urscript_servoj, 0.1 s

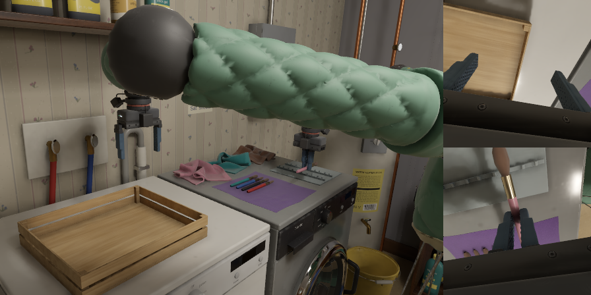R joints 99 51 -110 128 -94 76 -13, 592 -178 66, 0 0 -100, -100 1 0, 11. L joints 110 56 -113 95 101 -83 36, 820 414 186, 0 0 -100, 0 -100 0, 110. Torso joints 656. Base. Camera 35 944 449, 64 -72 -26, -74 -67 4
servoj([1.7300, 0.8928, -1.9237, 2.2423, -1.6457, 1.3253, -0.2227]) # right
rq_move(230) # right
servoj([1.9275, 0.9792, -1.9803, 1.6527, 1.7544, -1.4431, 0.6221]) # left
rq_move(0) # left
set_torso([0.656])
set_base([0.000, 0.000, 0.0000])

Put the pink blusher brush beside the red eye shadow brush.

servoj([1.7130, 0.7852, -1.8940, 2.1912, -1.6311, 1.3243, -0.1660]) # right
rq_move(236) # right
servoj([1.9299, 0.9806, -1.9794, 1.6547, 1.7549, -1.4448, 0.6228]) # left
set_torso([0.654])
set_base([0.000, 0.000, -0.0001])
